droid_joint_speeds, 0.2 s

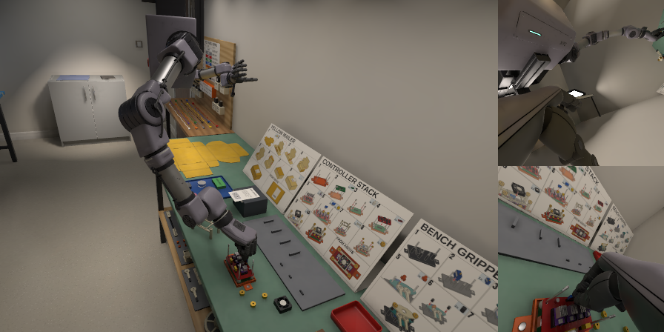R joints -53 59 75 -83 -15 158, 206 -629 59, 8 -18 -98, 91 -39 15, 0, tips 12 42 125, 20 47 124, 5 44 67, -12 42 60, -27 39 54. L joints -11 53 138 158 -36 -166, 360 106 498, 74 -64 18, 66 65 -39, 96, tips 15 12 123, 26 -105 124, 5 -106 125, -16 -106 122, -40 -102 103. Torso joints 619. Base. Camera 7 -1305 727, 24 87 -44, 97 -23 7

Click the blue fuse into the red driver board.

[0.00, 0.00, 0.00, 0.00, 0.00, 0.00, 1.00, 0.000, 0.000, 0.000, 0.000, 0.000, 0.000, 0.000, 0.000, 0.000, 0.000, 0.000, 0.000, 0.000, 0.000, 0.000, 0.00, 0.00, 0.00, -0.01, 0.00, 0.01, 0.00, 0.000, 0.000, 0.000, 0.000, 0.000, 0.000, 0.000, 0.000, 0.000, 0.000, 0.000, 0.000, 0.000, 0.000, 0.000, 0.000, 0.000, 0.000, 0.00]
